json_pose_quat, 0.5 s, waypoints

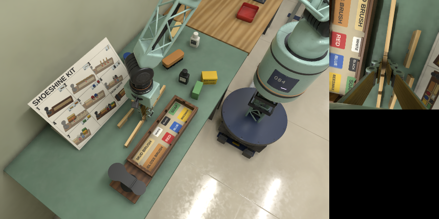R 688 -473 850, 0 0 -100, 10 -100 0, 13. Camera 1062 -119 1814, -40 -27 -88, -55 83 0
{"arm": {"position": [0.688, -0.473, 0.850], "rotation": [0.001, 0.999, 0.048, -0.001], "gripper": 0.013}}

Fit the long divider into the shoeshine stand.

{"arm": {"position": [0.688, -0.473, 0.860], "gripper": 0.000}}
